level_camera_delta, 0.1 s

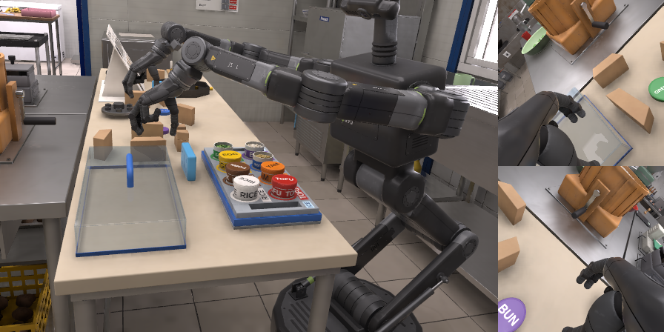R -326 341 1436, 0 100 0, -91 0 -42, 65, tips 15 6 125, 24 86 126, 6 87 125, -10 40 66, -21 39 59. L -207 340 1052, 0 100 0, 100 0 4, 66, tips 15 -6 124, 24 -87 125, 6 -87 126, -10 -40 66, -21 -39 59. Base. Camera 457, 3 37 93, 100 -8 0

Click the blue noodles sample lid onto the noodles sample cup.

R501499500500500500499t500500500i500500500m500500500r500500500l500500499 L500500500500500500501t500500500i500500500m500500500l500500500 B507483443
